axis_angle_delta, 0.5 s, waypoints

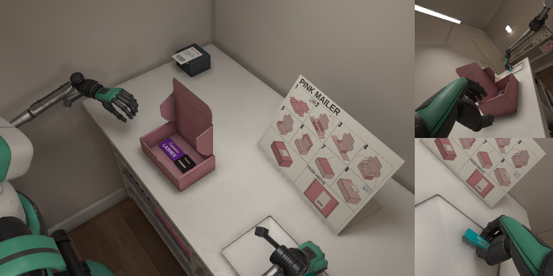R 654 -461 831, 0 -1 -100, 100 3 0, 18, tips 16 31 124, 20 63 125, 4 64 124, -13 63 122, -27 61 109. L 523 276 907, 29 -63 -72, -31 65 -69, 41, tips 15 -19 125, 21 -75 126, 4 -75 125, -12 -76 122, -28 -78 109. Base. Camera 227 -647 1820, 38 55 -75, 81 -59 -2

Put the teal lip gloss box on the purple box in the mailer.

right position: 0.0 0.0 4.5; rotation: -0.21 0.98 -0.04 0.7; gripper: 0.3; thumb: -0.1 1.2 -0.4; index: 0.0 -0.8 -0.2; middle: 0.0 -0.2 -0.1; ring: 0.0 -0.1 0.0; little: 0.0 0.0 0.0
left position: 0.0 0.0 0.0; gripper: 4.2; thumb: 0.0 0.0 0.0; index: 0.0 0.0 0.0; middle: 0.0 0.0 0.0; ring: 0.0 0.0 0.0; little: 0.0 0.0 0.0
base: 0.0 0.0 0.0
